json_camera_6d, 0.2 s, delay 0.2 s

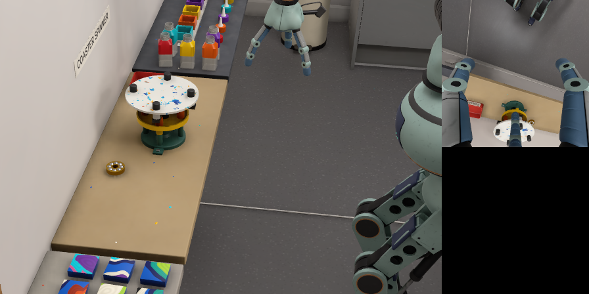R 146 -216 1782, -2 82 57, -28 54 -79, 142, tips 0 -82 147, 71 41 147, -71 41 147. Base. Camera 1840, 2 -82 -57
{"arm": {"position": [0.146, -0.216, 1.782], "rotation": [0.960, 0.180, -0.216, -0.281, 0.545, -0.790], "gripper": 0.142, "thumb": [0.000, -0.082, 0.147], "index": [0.071, 0.041, 0.147], "middle": [-0.071, 0.041, 0.147]}, "base": [0.000, 0.000, 0.000]}

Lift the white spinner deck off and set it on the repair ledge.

{"arm": {"position": [0.142, -0.214, 1.782], "rotation": [0.960, 0.177, -0.218, -0.281, 0.547, -0.789], "gripper": 0.142, "thumb": [0.000, -0.082, 0.147], "index": [0.071, 0.041, 0.147], "middle": [-0.071, 0.041, 0.147]}, "base": [0.060, 0.046, 0.000]}
